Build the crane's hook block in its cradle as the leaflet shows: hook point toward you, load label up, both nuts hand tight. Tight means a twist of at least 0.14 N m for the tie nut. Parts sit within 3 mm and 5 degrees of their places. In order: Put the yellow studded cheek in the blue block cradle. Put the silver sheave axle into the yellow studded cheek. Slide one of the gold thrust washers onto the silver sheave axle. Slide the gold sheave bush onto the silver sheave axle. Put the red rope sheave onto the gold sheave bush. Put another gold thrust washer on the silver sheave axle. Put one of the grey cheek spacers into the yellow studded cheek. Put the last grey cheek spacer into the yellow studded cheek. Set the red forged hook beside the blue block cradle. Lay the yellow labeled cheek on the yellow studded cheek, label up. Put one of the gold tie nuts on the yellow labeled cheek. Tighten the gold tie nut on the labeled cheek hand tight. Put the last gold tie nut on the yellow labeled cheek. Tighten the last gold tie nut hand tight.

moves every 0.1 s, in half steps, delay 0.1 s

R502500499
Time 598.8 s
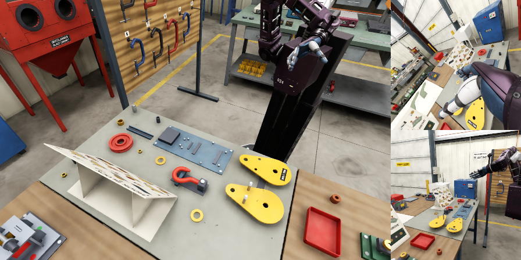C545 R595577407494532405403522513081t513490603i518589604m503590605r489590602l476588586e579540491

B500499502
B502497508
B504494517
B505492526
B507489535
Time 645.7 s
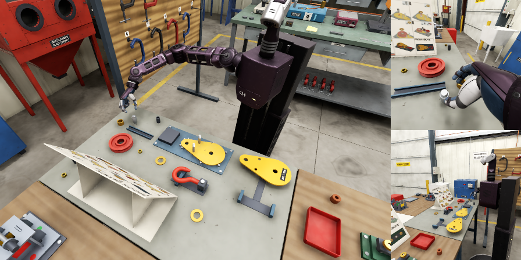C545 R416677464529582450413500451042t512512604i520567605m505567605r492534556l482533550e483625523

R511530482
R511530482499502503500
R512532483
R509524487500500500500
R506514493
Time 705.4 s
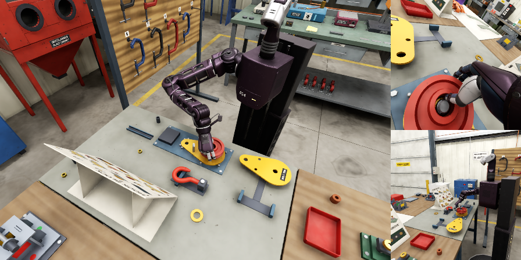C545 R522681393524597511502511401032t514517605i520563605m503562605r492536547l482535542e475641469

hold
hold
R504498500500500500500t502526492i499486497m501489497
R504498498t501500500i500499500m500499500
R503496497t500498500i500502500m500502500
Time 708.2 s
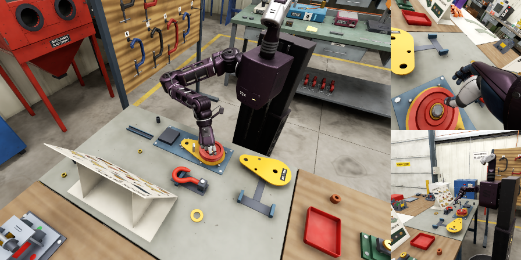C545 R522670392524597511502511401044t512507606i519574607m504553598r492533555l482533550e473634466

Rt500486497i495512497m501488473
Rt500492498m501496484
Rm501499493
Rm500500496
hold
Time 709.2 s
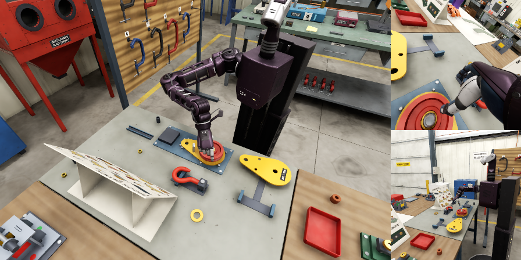C545 R519669381524597509497510401044t513501601i513577602m505536562r492533555l482533550e475634458

R467492385494526501500t499504495i500497496
R464496380492530502500t500511499i500490499m500500499r500500499l500500499
R464508380490530502500t500502497i500499498m500500501r500501500l501500500
R464520380490530502500t501508499i501493499m500500499r500501499l500500499
R468538389493530503500t501513498i502488498m500500497r500500498l500500498e552504427
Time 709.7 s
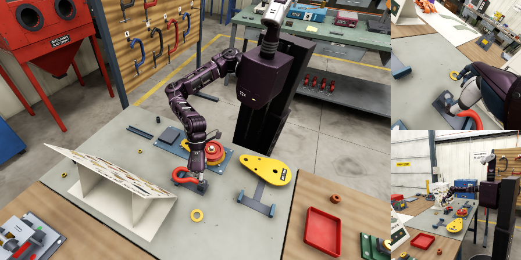C545 R509670351525597498473505404032t513509596i513570597m505536562r492534555l482533550e484634439

R472550403493528503500t500496499i500504499m500500501r500500501l500500501
R477552422493522503500m500500502l500500501
R484548441495516504500m500500502
R489536461495510504500
R494526477
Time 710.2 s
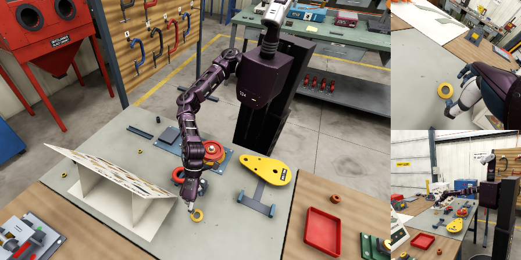C545 R504681332522597490457501410037t513505595i513574596m505536563r492534556l482533550e498636425

R497514488
hold
hold
R503500501500500500500
hold
hold
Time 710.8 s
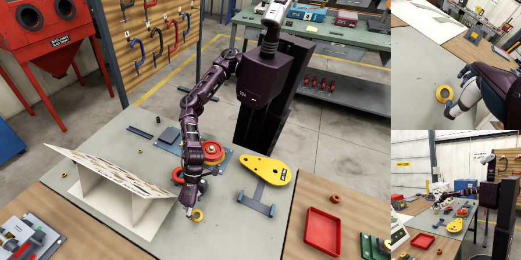C545 R503683330522597490457500410038t513505595i513574596m505536563r492534556l482533550e499637424

R504514498e505498496
R506530495e511498490
R506538495
R507538497
R507540497
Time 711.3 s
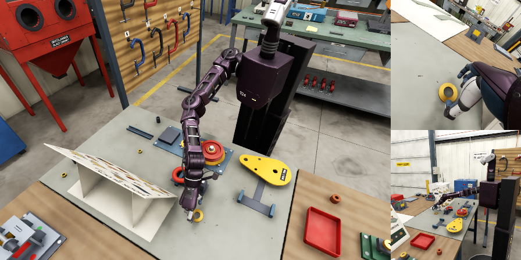C545 R504691329522597490457500410038t513505595i513574596m505536563r492534556l482533550e502638422

R509536496
R508528498
R506516499
hold
hold
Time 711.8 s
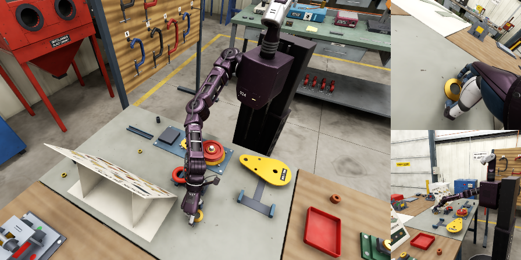C545 R505696329522597490457500410037t513505595i513574596m505536563r492534556l482533550e506641420

R502506499
Rt500500501
hold
Rt500503498i500495496
R500508500t500505496
R499508498i500495496
R499506498t500505498i500496499
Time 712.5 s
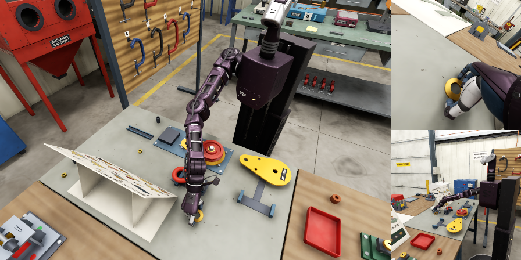C545 R505697329522597490457500410031t513509592i513569592m505536563r492534556l482533550e507641420

Rt499502500i500495500
Ri500498500
Rt499504500i500496499m500500498r500500498l500500498
Rm500500497l501500498
Rt500506499i501494499r500500497l501500498
R501496502m500500497l501500498
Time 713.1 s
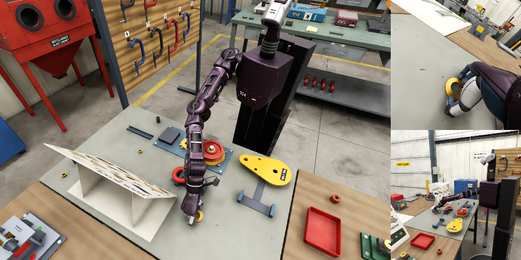C545 R505697328522597490457500410028t513511591i513567591m505536560r492534554l483533548e507641420

R501488502r500500498
R503482501t500504499m500500497r500500498l500500498
R502476499
R503470501t500505499i501492498m500500498r499500498
R501464502t500506499m500500498r499500498l500501499
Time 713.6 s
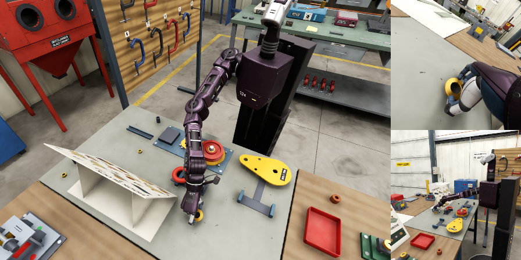C545 R505693328522597490457500410027t514512591i513567592m505536556r492534551l482533546e504639421

R501466502e484478503
R503474501m500501498r500501498l500501498e488478497
R503486501e493484499
R503494501e497490497
hold
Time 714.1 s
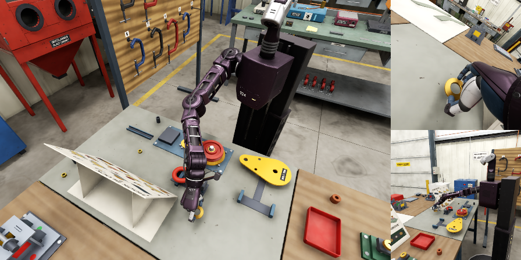C545 R505687328522597490457500410028t514512591i513567592m505537554r492535548l482534543e502635421

Rm500500499r500501499l500501499
hold
hold
R506474513500498500500
R510452531500492500500
R514438555500482500500
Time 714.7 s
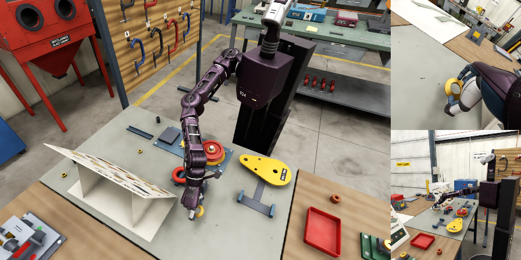C545 R506683331522597490459500409028t514512591i513567592m505537553r492536547l482535543e497633424

R519440575500474500500
R522456591502468499500
R527472600502462499500e437486578
R529486606501460497500
R529494606501462497500
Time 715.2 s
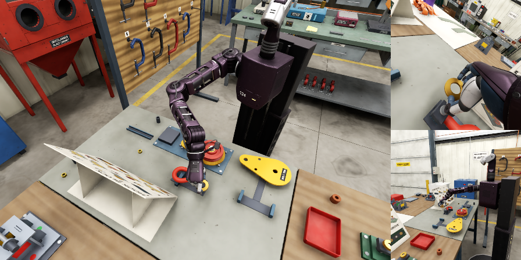C545 R511673354524597496486500401028t514512591i513567592m505537553r492536547l482535543e481630442

R529498606504462498500
R530500607504460498500
R530500607502460499500
R531500605502462499500e476492573
R531504605502462499500
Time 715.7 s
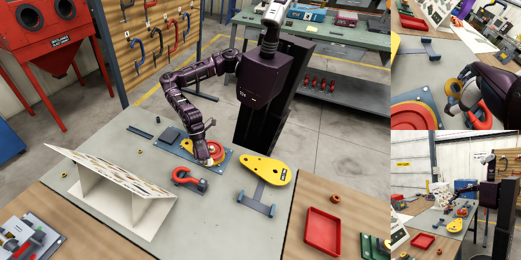C545 R518673381524597505519500402028t514512591i513567592m505537553r492536547l482535543e473630462

R529510601504466498500
R525516588504474498500
R521518570502482499500
R515518546502488499500
R511514528
